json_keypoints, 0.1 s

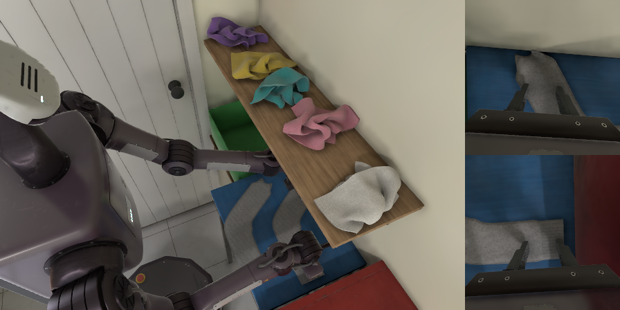R 548 -195 826, 17 0 -98, 0 -100 0, 50. L 665 50 827, 24 0 -97, -1 -100 0, 50. Base. Camera 261 -399 1800, 19 58 -79, 93 -37 -5
{"right": {"points": [526.7, -195.5, 944.5, 547.5, -160.3, 826.4, 547.7, -229.9, 826.2]}, "left": {"points": [635.8, 49.3, 943.1, 664.4, 14.6, 826.5, 664.8, 84.5, 826.7]}, "base": [0.0, 0.0, 0.000]}

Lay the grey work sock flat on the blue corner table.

{"right": {"points": [526.8, -194.9, 943.6, 547.5, -159.7, 825.5, 547.7, -229.3, 825.3]}, "left": {"points": [636.4, 48.6, 940.8, 665.0, 13.9, 824.2, 665.4, 83.8, 824.5]}, "base": [-0.1, -0.2, 0.000]}
